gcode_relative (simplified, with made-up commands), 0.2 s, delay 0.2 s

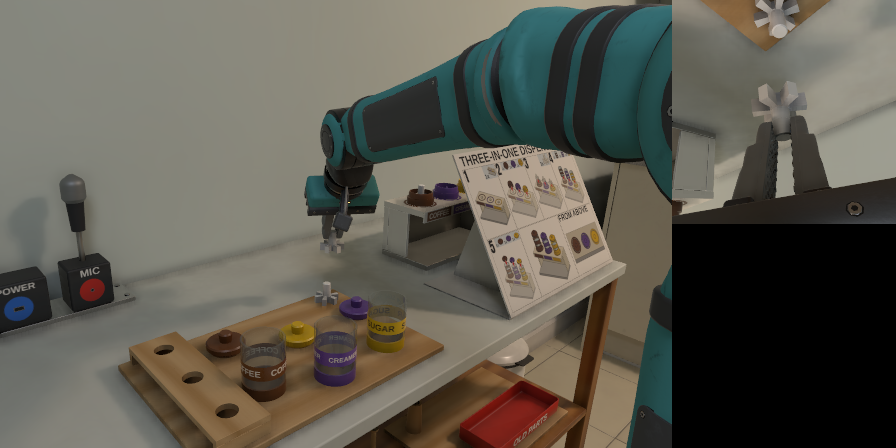R 596 -407 956, 42 -39 -82, 69 73 1, 12. Camera 114 316 1249, 52 -79 -31, -83 -56 2

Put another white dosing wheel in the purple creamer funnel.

G91 G1 X-7.5 Y-43.2 Z20.8 A0.1 B-0.2 C-2.9 S0.2
